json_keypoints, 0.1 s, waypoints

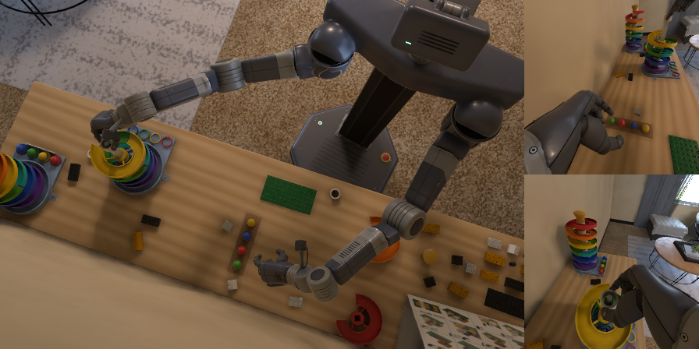R 594 -668 1051, 47 3 -88, 1 -100 -3, 19, tips 15 23 124, 14 69 125, 7 45 63, -10 43 56, -22 42 51. L 639 -88 977, -35 -30 -89, -70 72 3, 27, tips 15 -17 125, 15 -76 126, 6 -43 74, -10 -40 66, -22 -39 60. Base. Camera 677 -87 2250, -19 -11 -98, -49 87 0
{"right": {"points": [537.2, -671.1, 1156.1, 594.0, -648.2, 1051.0, 594.3, -687.5, 1050.0], "thumb": [14.5, 22.7, 124.3], "index": [14.4, 69.4, 125.2], "middle": [6.5, 44.7, 63.2], "ring": [-10.4, 42.7, 56.2], "little": [-21.9, 41.8, 51.0]}, "left": {"points": [680.7, -51.5, 1083.3, 622.5, -70.6, 977.5, 655.3, -104.4, 976.0], "thumb": [15.2, -17.4, 124.6], "index": [15.3, -75.9, 125.7], "middle": [6.1, -43.4, 74.0], "ring": [-10.0, -39.9, 66.0], "little": [-21.6, -39.5, 59.7]}, "base": [0.0, 0.0, 0.000]}

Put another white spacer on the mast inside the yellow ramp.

{"right": {"points": [538.1, -670.3, 1073.9, 594.3, -655.8, 968.2, 594.5, -679.6, 967.7], "thumb": [15.6, 34.8, 122.0], "index": [16.4, 58.4, 123.1], "middle": [6.6, 44.5, 63.4], "ring": [-10.6, 43.0, 56.1], "little": [-21.2, 40.8, 51.7]}, "left": {"points": [681.8, -50.3, 1082.7, 622.5, -70.3, 977.7, 655.0, -104.2, 976.2], "thumb": [15.2, -16.5, 124.7], "index": [15.2, -74.9, 125.7], "middle": [6.1, -43.4, 74.2], "ring": [-10.0, -40.8, 65.7], "little": [-21.4, -39.5, 59.7]}, "base": [0.1, 0.7, 0.000]}
